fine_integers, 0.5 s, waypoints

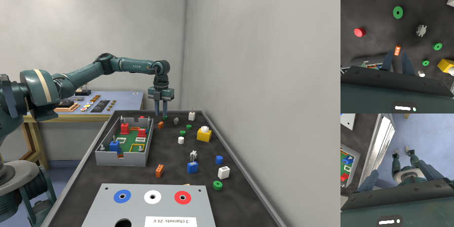R 284 52 1300, 0 0 -100, 0 -100 0, 110. L 252 616 1153, 0 1 -100, 93 36 1, 25. Base. Camera 799 80 1457, -63 69 -37, 73 68 3
28361,5156,130031,-31390,11,-4,11000,25165,61619,115283,-17789,-25808,-189,2541,0,0,0

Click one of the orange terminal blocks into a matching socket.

28374,5156,130017,-31390,12,-3,11000,25666,61169,111092,-17901,-25722,-179,2541,3,3,0
